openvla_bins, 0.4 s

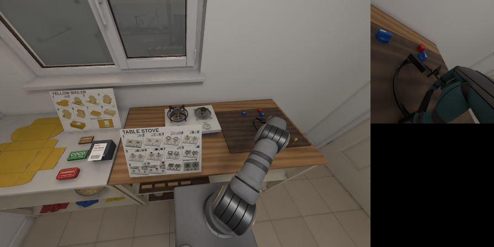R 567 27 880, 9 58 81, 66 -64 39, 30, tips 13 8 105, 13 64 105, 5 37 56. Base. Head -6 49. Camera 755, 0 -66 -75

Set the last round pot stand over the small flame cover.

122 83 79 128 128 128 49 128 128 128 128 128 128 128 129 127 128 128 128 128 128
